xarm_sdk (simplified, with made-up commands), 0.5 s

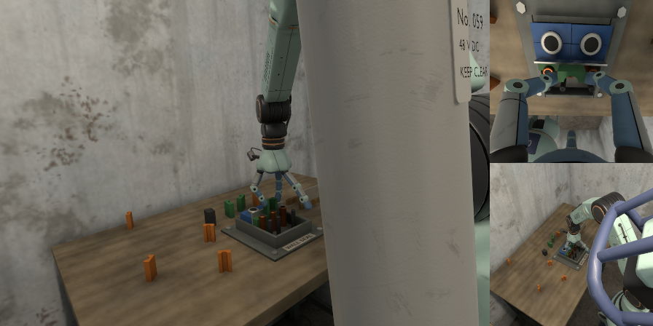R 436 -210 99, 2 -1 -100, -46 -89 0, 97, tips 0 -30 146, 25 15 147, -96 56 128. Base. Camera -123 319 397, 77 -59 -24, -62 -78 -6
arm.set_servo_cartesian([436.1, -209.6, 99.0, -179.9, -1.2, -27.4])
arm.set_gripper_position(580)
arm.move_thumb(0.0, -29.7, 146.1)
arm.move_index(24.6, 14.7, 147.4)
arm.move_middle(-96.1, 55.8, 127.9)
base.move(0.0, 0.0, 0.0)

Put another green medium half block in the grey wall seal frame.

arm.set_servo_cartesian([435.7, -209.4, 80.5, -179.9, -1.1, -27.0])
arm.set_gripper_position(488)
arm.move_thumb(0.0, -22.9, 144.1)
arm.move_index(18.6, 6.1, 144.7)
arm.move_middle(-97.4, 56.4, 126.0)
